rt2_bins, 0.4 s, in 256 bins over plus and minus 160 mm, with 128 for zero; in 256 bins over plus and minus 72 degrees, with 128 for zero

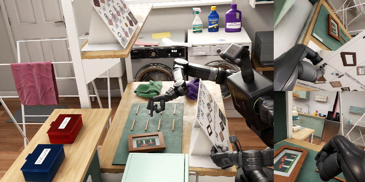R 663 27 111, 50 42 -76, 87 -27 42, 0, tips 22 44 81, 17 48 125, 6 43 75, -10 40 66, -23 39 60. L 455 403 104, -25 -95 -19, -86 13 49, 3, tips 15 -37 124, 24 -54 126, 6 -55 125, -10 -42 56, -22 -41 51. Base. Camera 956 1496 975, -14 -89 -43, -98 19 -9

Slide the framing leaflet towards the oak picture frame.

0 128 128 128 128 128 128 255 128 128 128 128 128 128 128 128 128 128 128 128 128 128 128 128 128 128 128 128 128 218 128 131 128 128 122 128 128 124 128 128 129 131 128 129 131 128 128 128
